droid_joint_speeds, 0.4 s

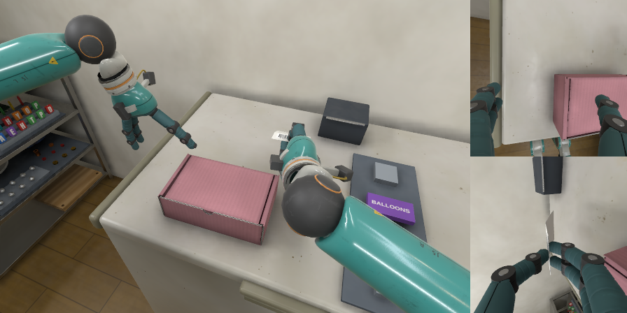R joints 83 63 -47 118 19 -64 -109, 669 -128 932, 91 21 -35, -36 0 -93, 0, tips 0 -7 146, 12 7 147, -12 7 147. L joints 107 61 -58 85 -88 85 -42, 624 147 896, 17 -24 -96, -3 -97 24, 126, tips 0 75 146, 12 -74 147, -12 -74 147. Torso joints 348. Base. Camera 244 -153 1269, 70 24 -68, 32 -95 0

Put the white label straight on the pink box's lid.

[0.21, -0.33, -0.09, 0.45, 0.14, -0.81, 0.19, 1.00, 0.000, 0.000, 0.000, 0.000, 0.000, 0.000, 0.000, 0.000, 0.000, 0.00, 0.00, 0.00, 0.00, 0.00, 0.00, 0.00, 0.00, 0.000, 0.000, 0.000, 0.000, 0.000, 0.000, 0.000, 0.000, 0.000, 0.000, 0.000, 0.000, 0.000]
